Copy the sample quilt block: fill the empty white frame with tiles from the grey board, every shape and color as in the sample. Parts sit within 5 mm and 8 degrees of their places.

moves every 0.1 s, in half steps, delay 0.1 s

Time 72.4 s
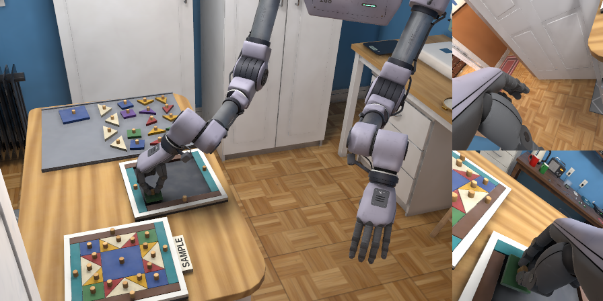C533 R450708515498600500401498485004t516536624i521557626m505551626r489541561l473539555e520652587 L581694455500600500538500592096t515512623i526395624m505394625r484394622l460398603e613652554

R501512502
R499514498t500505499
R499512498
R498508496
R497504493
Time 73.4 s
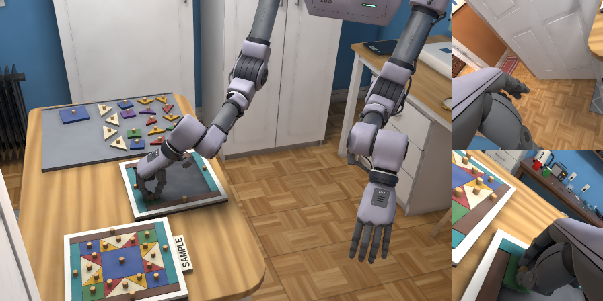C533 R449711514497600499402497483004t515535625i521557626m505551626r489541561l473539555e519651587 L581694455500600500538500592096t515512623i526395624m505394625r484394622l460398603e613652554

hold
Rt500504499i500497499
Rt500501500i500499500m500499500
Rt500499500i500501500m500501500
hold
Rt500499500i500501500m500502500
Rt500499500i500501500m500502500
R500500500t500497500i500503500m500504500
R500498500t500493500i501506500m500509500r500500502l500500501
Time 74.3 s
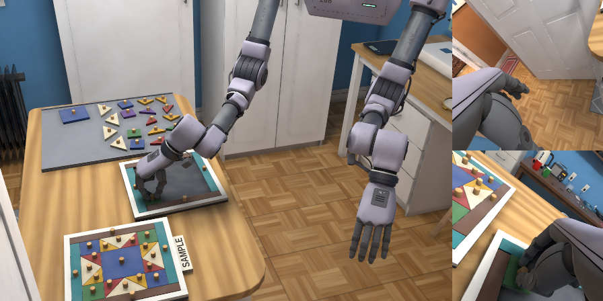C533 R449711514497600499402497483008t515533625i521559626m505553626r489541561l473539555e519651586 L581694455500600500538500592096t515512623i526395624m505394625r484394622l460398603e613652554

R500492500t500490499i501508499m500513499r500499503l500499503
R500484500t500495500i501505500m500510500r500499504l500499503
R500476500t500500499i500502500m500505500l500499503
R499470503500502500500t500503500r500500502
R492478517500504500500
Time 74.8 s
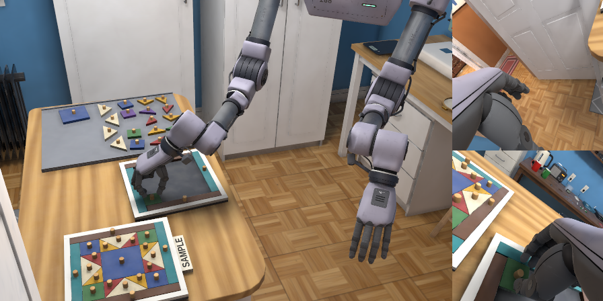C533 R449707514497600499402497483025t515527624i522566626m505566625r489540565l473538559e519652587 L581694455500600500538500592096t515512623i526395624m505394625r484394622l460398603e613652554

R481486535500508500500
R469494558502514499500
R459492575501518497500
R453490589499520498500
R447490601499524498500
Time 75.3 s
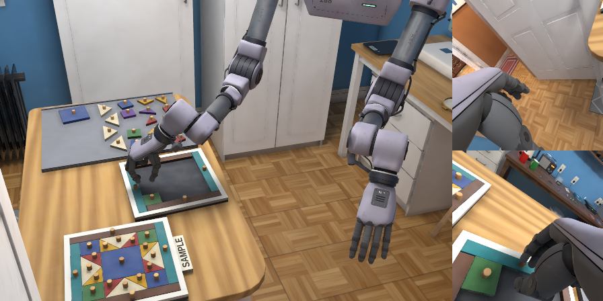C533 R441704529498600499400498495023t515528624i522566626m505566625r489540566l473538559e514654598 L581694455500600500538500592096t515512623i526395624m505394625r484394622l460398603e613652554

R447492605500526500500
R447492601500524500500
R446496603502524499500
R446498603501524497500
R446500603499524498500
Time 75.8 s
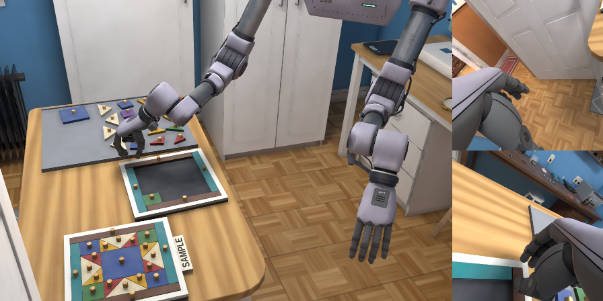C533 R428702553498600500401498515023t515528624i522566626m505566625r489540566l473538559e505654613 L581694455500600500538500592096t515512623i526395624m505394625r484394622l460398603e613652554

R446502603500524500500
R446504603502524499500
R446506603502526499500
R446508603500526500500
R448512603499524498500
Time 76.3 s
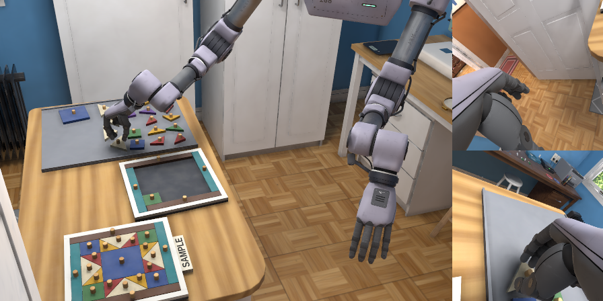C533 R412704582499600500408499539023t515528624i522566626m505566625r489540566l473538559e491646634 L581694455500600500538500592096t515512623i526395624m505394625r484394622l460398603e613652554

R450512597501522497500
R456510583502520499500
R464508567500516500500
R476506548500512500500
R486502526
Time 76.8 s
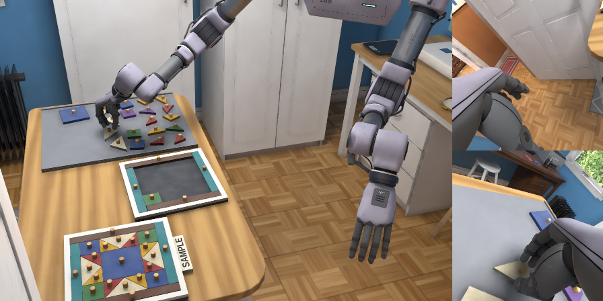C533 R402706601500600500415501552023t515528624i522566626m505566625r489540566l473538559e485639641 L581694455500600500538500592096t515512623i526395624m505394625r484394622l460398603e613652554

hold
R500500500
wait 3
R502514499t500504500i500495500m500497500
R502528499501500502500t500505500i499494500m500495500
R504528498t500505500i499494500m500495500
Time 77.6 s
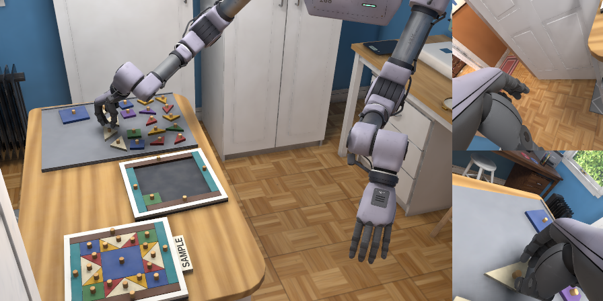C533 R401708603500600500416500554019t515530624i522563626m505565625r489540566l473538559e485640640 L580694455500600500538500592096t515512623i526395624m505394625r484394622l460398603e613652554

R502518499t500505500i499493500m500495500
Rt500504500i499493500m500495500
Rt500504500i499493499m500495500
Rt500505500i499494499m500495500
Rt500503499i500497499m500499499
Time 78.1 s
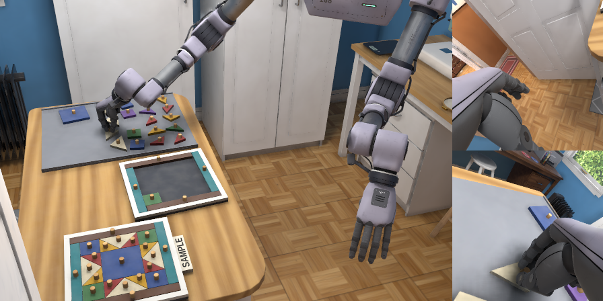C533 R402711603499600500416499554005t515535625i521553626m505557626r489540566l473538559e486641639 L581694455500600500538500592096t515512623i526395624m505394625r484394622l460398603e613652554

Rt501505498m500499498r500500498l500500498
R500502500r500500497
Rm500498499r500500497l500500497
Rt500504499r500500497
hold
